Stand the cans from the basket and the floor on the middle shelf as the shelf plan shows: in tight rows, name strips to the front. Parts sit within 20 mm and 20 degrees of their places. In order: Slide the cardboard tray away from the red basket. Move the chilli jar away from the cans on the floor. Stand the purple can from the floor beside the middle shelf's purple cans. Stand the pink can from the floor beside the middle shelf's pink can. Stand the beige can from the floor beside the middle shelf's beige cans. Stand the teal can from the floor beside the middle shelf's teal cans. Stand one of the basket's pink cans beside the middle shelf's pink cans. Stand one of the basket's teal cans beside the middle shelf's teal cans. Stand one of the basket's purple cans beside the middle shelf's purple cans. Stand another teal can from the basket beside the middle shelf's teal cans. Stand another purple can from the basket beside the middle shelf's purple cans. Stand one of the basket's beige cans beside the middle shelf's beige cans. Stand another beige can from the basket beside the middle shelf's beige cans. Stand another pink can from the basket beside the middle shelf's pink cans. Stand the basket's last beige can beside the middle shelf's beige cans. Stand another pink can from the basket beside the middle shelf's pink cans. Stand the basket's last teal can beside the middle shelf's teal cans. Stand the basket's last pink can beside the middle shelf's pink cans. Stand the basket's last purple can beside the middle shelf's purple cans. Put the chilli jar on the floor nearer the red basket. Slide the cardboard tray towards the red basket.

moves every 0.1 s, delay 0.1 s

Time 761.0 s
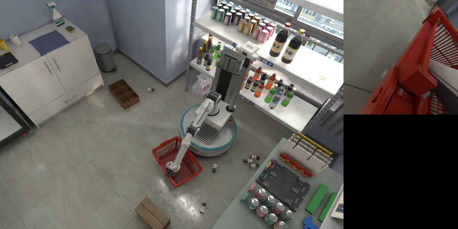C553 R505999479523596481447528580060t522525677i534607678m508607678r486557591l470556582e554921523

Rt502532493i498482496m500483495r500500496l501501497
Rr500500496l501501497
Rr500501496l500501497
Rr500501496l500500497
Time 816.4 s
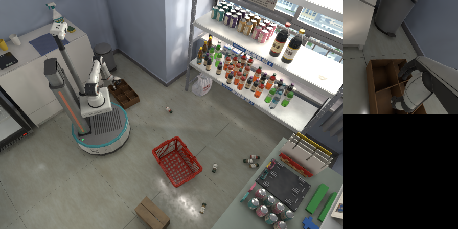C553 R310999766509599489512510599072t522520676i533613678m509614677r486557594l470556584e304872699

B473503538
B480502528
B487501518
B494500508
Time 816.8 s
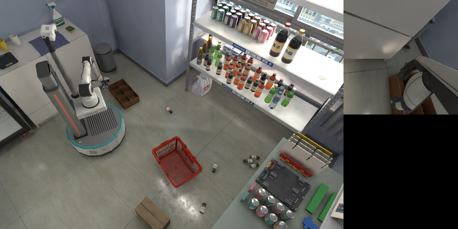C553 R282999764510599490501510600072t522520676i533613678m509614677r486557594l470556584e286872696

hold
hold
R503500494498502500500t500502501i500498500m500499501
R505502488496503500500t500505501i500495500m500496501
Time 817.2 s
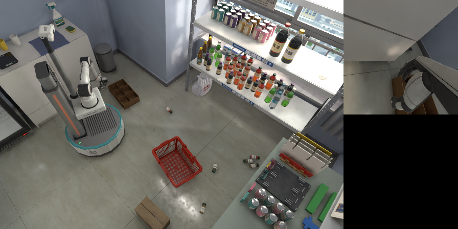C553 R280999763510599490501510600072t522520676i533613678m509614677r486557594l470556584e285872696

R506502484494504501500t500505500
R506501481493506501500t499500500i500499500m500499500
R504499480493506502500t500507499i500496499m500496499r500500499l500500499
R502498480493505503500t500501500i500498500m500497500r499500500l500500501
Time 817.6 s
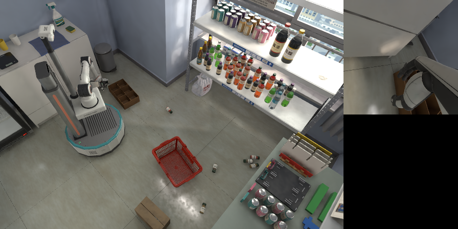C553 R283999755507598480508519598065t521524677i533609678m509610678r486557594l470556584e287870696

R500497482493505503500t500505499i500496499m500496499r500500499l500500499
R498497482493505503500t500498500i500501500m500499500r500500501l500500501
R496495484494504505500i500501500
R495493485495504506500
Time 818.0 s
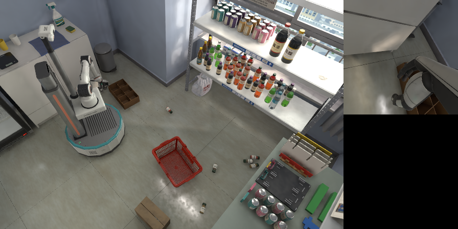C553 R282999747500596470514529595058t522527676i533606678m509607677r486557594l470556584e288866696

R495492486496504505500m500501500
R494492488497504505500
R493492490497504506500
R492491492498504507500r500500499
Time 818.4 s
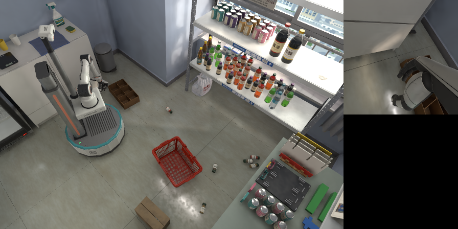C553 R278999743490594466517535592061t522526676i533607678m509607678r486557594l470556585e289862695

R493491494499504506500
R494491496500504505500
R495492497500503505500
R495492498501503504500
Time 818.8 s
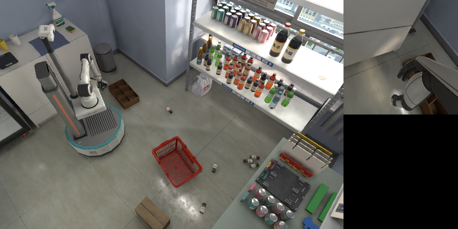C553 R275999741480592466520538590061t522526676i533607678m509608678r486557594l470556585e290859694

R496492499502503504500
R496491501503504504500
R497489502505504504500
R498487504506505504500
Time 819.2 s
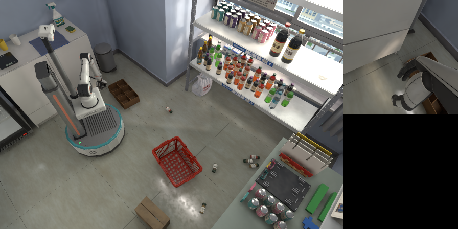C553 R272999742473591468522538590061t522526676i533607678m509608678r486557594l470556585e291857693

R500485505506506504500
R501483509506507504500
R503487508505506503500
R504488509505506502500
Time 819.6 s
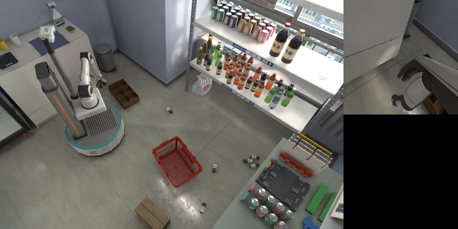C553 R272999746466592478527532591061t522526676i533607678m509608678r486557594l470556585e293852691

R507488509506506501500
R509488509506507500500
R512489508505507499500e501493501
R515489509505507498500
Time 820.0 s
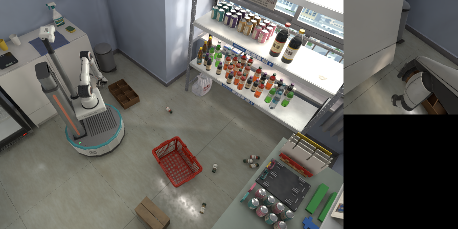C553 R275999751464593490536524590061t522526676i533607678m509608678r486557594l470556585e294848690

R517490508505507497500
R519492505504508496500
R522491505504508495500
R524492503503508494500
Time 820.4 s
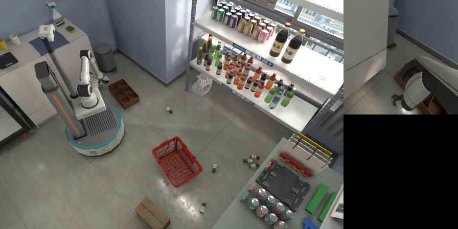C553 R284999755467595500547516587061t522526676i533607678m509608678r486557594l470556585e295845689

R525494500502509493500
R526496498502509493500
R527497495501509492500
R528499493500509492500
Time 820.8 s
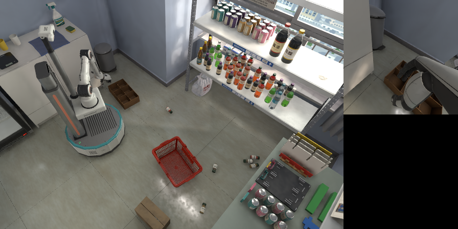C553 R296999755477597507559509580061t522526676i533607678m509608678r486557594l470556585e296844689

R529501491499509492500
R528504489498509492500
R525506487497508492500
R523509486496508492500
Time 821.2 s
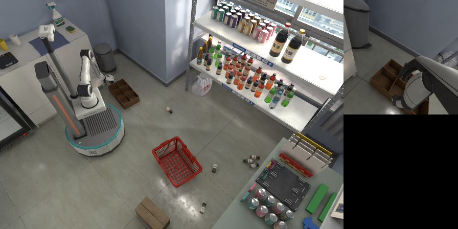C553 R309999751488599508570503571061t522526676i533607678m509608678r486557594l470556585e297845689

R521513487496507493500
R518518488496506494500
R514522490497505495500
R509527493498504497500
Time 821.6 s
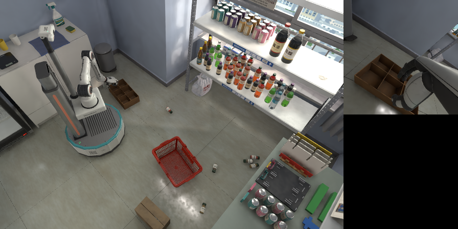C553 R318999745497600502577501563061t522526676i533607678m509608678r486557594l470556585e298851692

R505533496498502498500
R502537498
R500540499
R500536500
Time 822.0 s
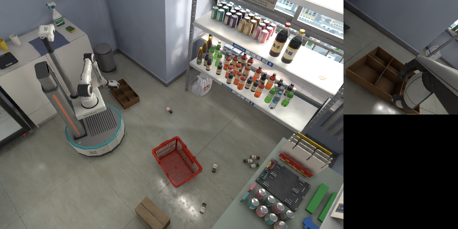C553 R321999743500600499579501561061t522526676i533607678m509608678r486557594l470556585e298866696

R500528500
R499516500
R499506500
hold
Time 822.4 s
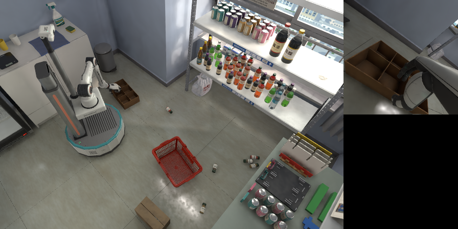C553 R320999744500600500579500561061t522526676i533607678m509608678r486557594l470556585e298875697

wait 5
R499499500
hold
hold
hold
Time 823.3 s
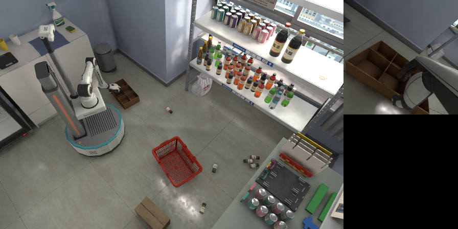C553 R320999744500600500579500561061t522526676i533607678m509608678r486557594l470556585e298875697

R499507500t500505500i500495500m500495500
R498514500
R498518500
R499516501t500507499i500498499m500498499r500500499l501500499
R499515500t499500500i500499500m500499500r499500500
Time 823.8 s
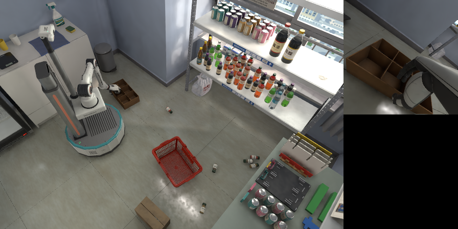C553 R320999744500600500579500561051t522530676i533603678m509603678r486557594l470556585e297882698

R499514500t500504500i500497500m500497500r500500499
R500512500t501510498i500494499m500494499r500501496l500500497
R500510500t500499500i500501500m500501500r500500501l500500501
R500509499m500503501l500500501
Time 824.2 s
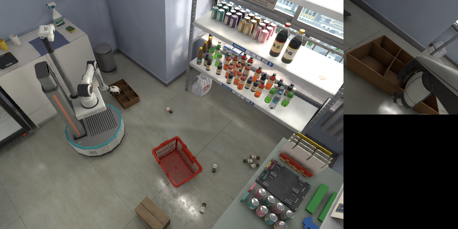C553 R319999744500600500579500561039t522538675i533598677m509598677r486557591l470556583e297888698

R500509500t499497501i500500501m500499501
R500508500t500502501
R500506500t500504500i500496500m500495500
R500503500t500504500i500496500m500495500
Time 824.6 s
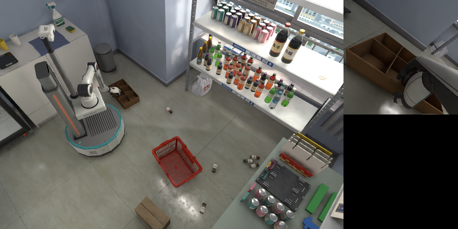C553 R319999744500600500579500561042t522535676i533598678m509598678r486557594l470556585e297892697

R500501499t500504500i500496500m500495500
Ri500496500m500495500
Rt500503500i500496500m500495500
Rt500504500i500496500m500495500
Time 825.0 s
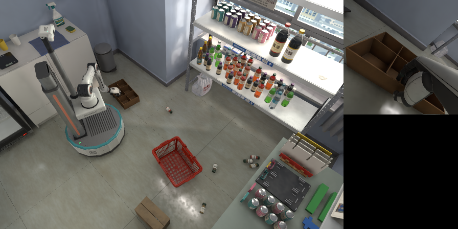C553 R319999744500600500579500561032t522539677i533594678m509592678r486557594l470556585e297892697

Ri500496500m500495500
Rt500504500i500496500m500495500
Rt499504500i500496500m500495500
Rt499504500i500495500m500495500
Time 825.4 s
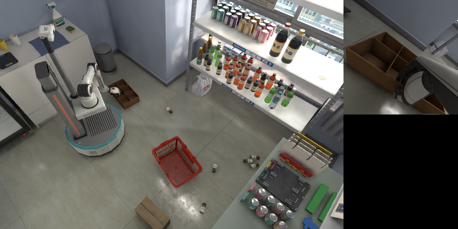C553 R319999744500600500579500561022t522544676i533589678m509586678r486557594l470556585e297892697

Rt500504500i500495500m500495500
Rt500504500i500495500m500495500
Rt500504500i500495500m500495500
Rt500504500i500495500m500495500
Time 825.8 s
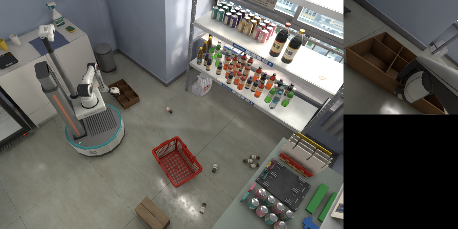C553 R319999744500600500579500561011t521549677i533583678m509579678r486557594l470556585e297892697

Rt500504500i500495500m500495500
Rt500499500i500495500
Ri500495500
R501499500t501508498i500497499m500497498r500500499
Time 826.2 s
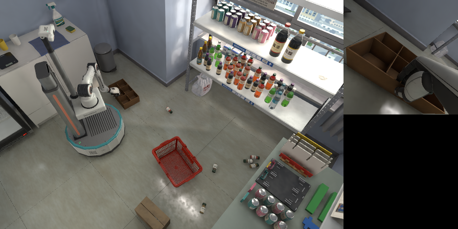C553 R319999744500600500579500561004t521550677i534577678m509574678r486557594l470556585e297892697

R504499497t502520494i498494497m499492496r500501496l501500497
R507499494t503530489i497490495m499487493r500500496
R509499491t503529488i497488494m499485492r500500496l501501496
R510499489r500500496l501501496
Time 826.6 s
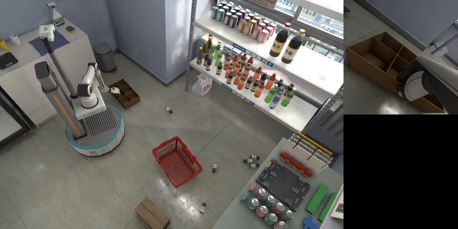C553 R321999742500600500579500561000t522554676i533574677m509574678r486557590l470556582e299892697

R513500487t503528489m498484492r500500496
R516500485r500501496l501501497
R519499482r500501496l500501497
R522499479
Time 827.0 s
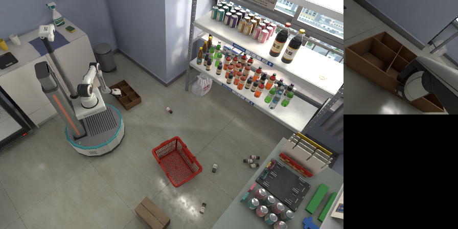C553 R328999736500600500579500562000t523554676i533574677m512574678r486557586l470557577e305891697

R523499478t502528489i497489496r500501496l500501497
R523499479
R523499479m496484491r499501497l500501497
R523499479
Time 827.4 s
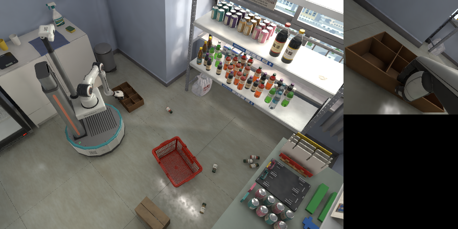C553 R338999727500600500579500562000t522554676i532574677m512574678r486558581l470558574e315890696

R522499478i498489495r499502498
R523499478
R523500479
R523500479
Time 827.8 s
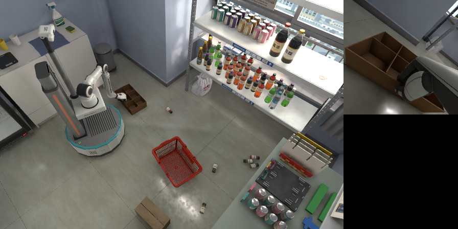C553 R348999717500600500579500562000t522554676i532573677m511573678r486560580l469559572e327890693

R523499478
R522499478i498490496m496484491r500502499
R522499479
R523499479
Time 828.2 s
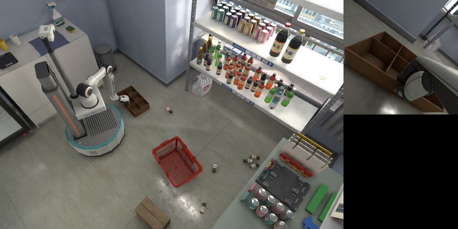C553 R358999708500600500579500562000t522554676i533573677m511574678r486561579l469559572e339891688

R523499478
R523499478
R523499479
R523499479
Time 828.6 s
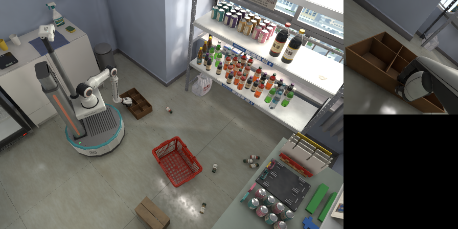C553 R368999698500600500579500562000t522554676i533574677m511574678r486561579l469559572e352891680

R523500478
R522500478
R523499478
R523499479
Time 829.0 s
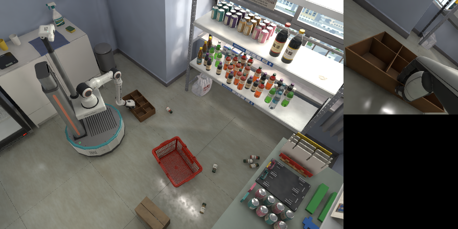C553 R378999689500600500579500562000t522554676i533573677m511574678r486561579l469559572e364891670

R523499479
R523499478i498491496m496483490
R522499479
R523499479t502528489m499484491
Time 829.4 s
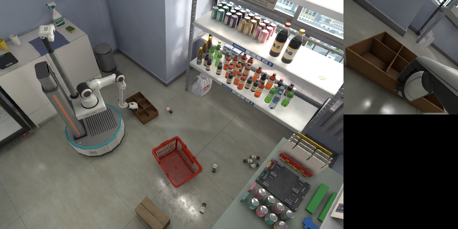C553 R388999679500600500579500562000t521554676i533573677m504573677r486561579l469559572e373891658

R524499479m505487493
R523499479
R522500479t501528489i498489496m501485492
R523500478
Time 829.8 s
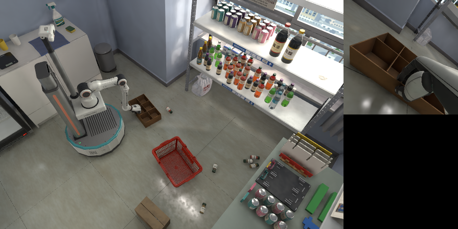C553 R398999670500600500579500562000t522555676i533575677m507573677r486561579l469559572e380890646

R523499478
R523499479
R522500480
R519500482t499527489
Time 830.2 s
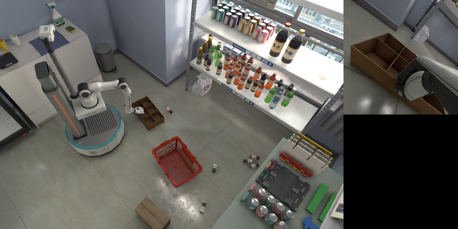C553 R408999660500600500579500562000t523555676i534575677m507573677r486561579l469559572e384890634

R516499485
R513500488
R511500490
R510500491
